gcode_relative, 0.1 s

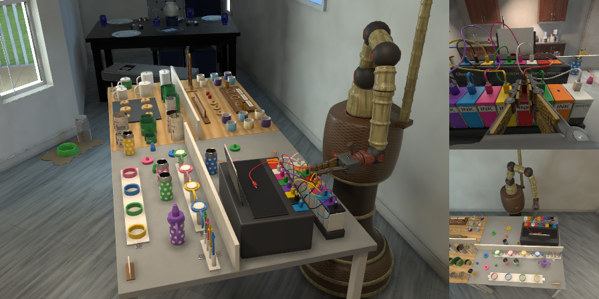R 558 158 155, 89 -42 -16, -42 -91 1, 12. Base. Camera 1839 1162 1102, -55 -69 -47, -78 63 -1

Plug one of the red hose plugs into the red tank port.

G91 G1 X0.0 Y0.0 Z0.0 A0.0 B0.0 C0.0 S24.5
